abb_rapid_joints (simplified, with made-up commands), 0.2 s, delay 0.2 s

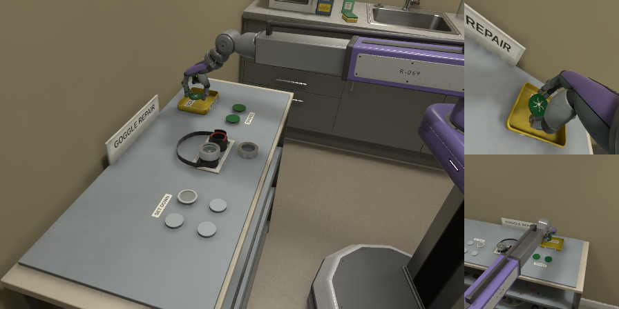R joints 25 85 235 1 -48 -1, 805 -331 904, 0 0 -100, 91 -40 0, 46, tips 15 17 122, 23 79 123, 6 76 123, -8 29 69, -17 31 61. Torso joints 663. Base. Camera 686 752 1467, -2 -80 -60, -100 -2 5
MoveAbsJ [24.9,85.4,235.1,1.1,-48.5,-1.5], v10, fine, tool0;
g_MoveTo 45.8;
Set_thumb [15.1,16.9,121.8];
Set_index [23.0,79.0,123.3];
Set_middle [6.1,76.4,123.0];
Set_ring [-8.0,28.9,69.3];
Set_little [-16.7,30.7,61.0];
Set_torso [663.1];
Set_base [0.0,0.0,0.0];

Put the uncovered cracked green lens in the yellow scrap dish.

MoveAbsJ [24.8,83.9,235.7,1.0,-47.0,-1.3], v80, fine, tool0;
g_MoveTo 31.4;
Set_thumb [15.4,20.0,121.4];
Set_index [23.0,78.9,123.3];
Set_middle [6.1,72.4,122.3];
Set_ring [-8.2,28.8,68.0];
Set_little [-16.0,30.9,61.8];
Set_base [-0.1,0.0,0.0];
